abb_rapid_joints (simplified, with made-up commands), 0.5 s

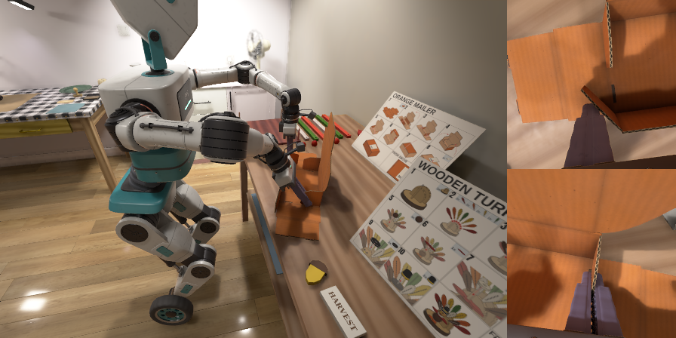R joints 104 35 -125 111 -129 63 -78, 551 -191 19, 57 -11 -81, -19 -98 0, 3. L joints 93 19 -99 79 -88 80 -133, 529 76 41, 6 -1 -100, -22 -98 0, 0. Torso joints 277. Base. Camera 344 -825 585, 3 83 -56, 100 -3 0
T_ROB_R: MoveAbsJ [103.6,35.4,-124.8,111.3,-128.9,63.0,-77.6], v10, fine, tool0;
T_ROB_R: g_MoveTo 2.8;
T_ROB_L: MoveAbsJ [93.2,19.2,-99.4,79.4,-88.1,80.2,-132.8], v10, fine, tool0;
T_ROB_L: g_MoveTo 0.0;
Set_torso [276.9];
Set_base [0.0,0.0,0.0];

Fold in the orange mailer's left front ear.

T_ROB_R: MoveAbsJ [101.2,34.6,-125.7,108.7,-129.3,60.5,-78.4], v30, fine, tool0;
T_ROB_R: g_MoveTo 3.6;
T_ROB_L: MoveAbsJ [93.2,9.6,-99.8,76.3,-87.8,79.6,-126.3], v150, fine, tool0;
Set_torso [276.0];
Set_base [0.0,0.1,0.0];
